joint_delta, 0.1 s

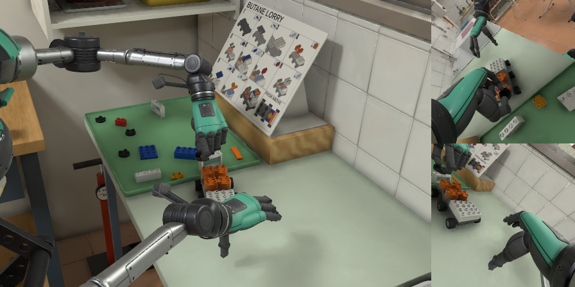R joints 65 55 -73 106 -127 28 -153, 567 -95 65, 26 28 -92, 77 52 38, 96, tips 15 -12 123, 21 106 124, 4 106 125, -13 107 122, -28 104 102. L joints 77 52 -72 88 108 -69 -54, 519 170 81, 0 0 -100, -12 99 0, 7, tips 18 -30 107, 18 -62 109, 7 -44 66, -10 -42 59, -22 -41 54. Torso joints 266. Base. Camera 391 -802 674, 14 86 -49, 99 -16 1

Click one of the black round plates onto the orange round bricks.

R500500500501500500500500r500500500 L523405503380496459448493t500498498i501506497m500500499r500499499l501500499
